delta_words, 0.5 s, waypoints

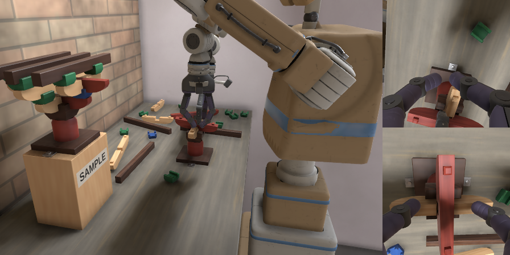R 37 340 934, -7 99 -11, -23 -12 -97, 58, tips 0 -38 146, 0 37 146. L 21 315 819, 0 100 0, -100 0 -5, 8, tips 0 12 146, 0 -13 146. Base. Camera 487, 0 37 93, 100 -1 0

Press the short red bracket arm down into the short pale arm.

R left 47 up 46 away 42 tipaway 2 ccw 5 tipleft 2 open 1t500499500i500500500 L up 1 away 16 tipaway 1 cw 1 close 8t500499500i500503501
